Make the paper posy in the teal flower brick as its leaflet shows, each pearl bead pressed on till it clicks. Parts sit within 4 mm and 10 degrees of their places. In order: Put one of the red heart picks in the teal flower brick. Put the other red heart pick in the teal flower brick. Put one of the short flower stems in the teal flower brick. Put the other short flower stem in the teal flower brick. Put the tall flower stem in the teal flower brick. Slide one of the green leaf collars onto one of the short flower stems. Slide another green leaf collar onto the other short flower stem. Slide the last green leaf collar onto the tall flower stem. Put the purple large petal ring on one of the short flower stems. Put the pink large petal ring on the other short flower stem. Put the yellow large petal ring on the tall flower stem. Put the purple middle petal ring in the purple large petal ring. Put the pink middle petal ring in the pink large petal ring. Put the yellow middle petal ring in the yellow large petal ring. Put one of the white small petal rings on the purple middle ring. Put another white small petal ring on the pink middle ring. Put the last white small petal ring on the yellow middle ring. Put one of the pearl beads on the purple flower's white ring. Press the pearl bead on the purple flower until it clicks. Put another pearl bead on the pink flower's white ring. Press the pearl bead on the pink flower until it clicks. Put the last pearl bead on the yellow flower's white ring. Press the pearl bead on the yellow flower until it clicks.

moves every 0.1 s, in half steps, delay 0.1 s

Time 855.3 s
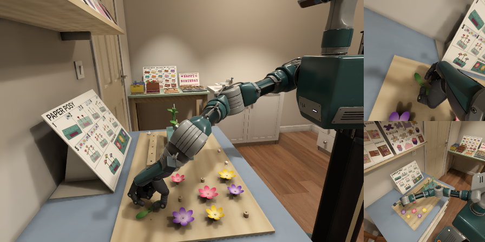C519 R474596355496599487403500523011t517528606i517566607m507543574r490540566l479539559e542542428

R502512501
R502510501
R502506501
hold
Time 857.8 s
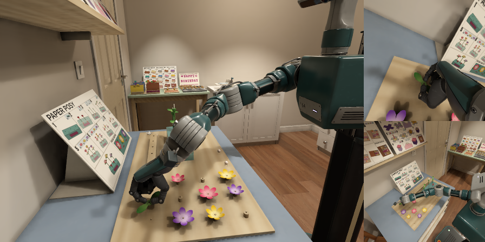C519 R474590356497599487402500517003t518533606i519559608m507544568r490541561l478540556e540540433

R508432556500466500500e472452600
R512428573498464499500e477452615
R515432584498464499500e489466619
R516436586498464499500e500474617
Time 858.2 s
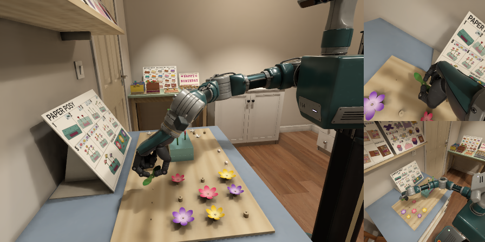C519 R476576371500599486400499492003t518533606i519559608m507544568r490541561l478540556e536531456

R515440588500462500500
R516444589501462498500
R515448591501462498500e523498598
R515450591499462497500
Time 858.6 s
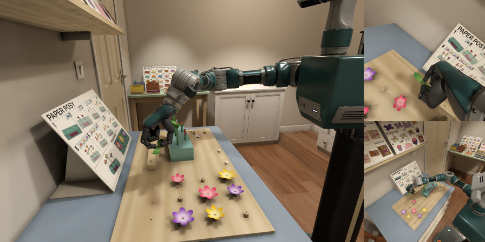C519 R479564390504599487406499466003t518533606i519559608m507544568r490541561l478540556e539528478

R516454594499464497500
R516454594500464500500
R516458594500462500500
R516458594501462498500
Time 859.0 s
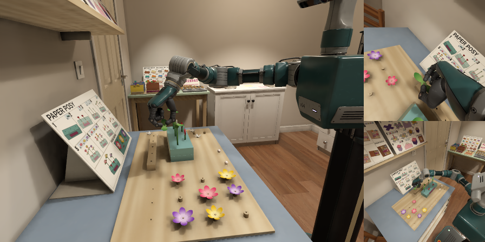C519 R482555408507599488417499445003t518533606i519559608m507544568r490541561l478540556e544527492

R518460595501464498500
R518462595500464500500e531492549
R516466594500464500500e531492545
R515466591501462498500
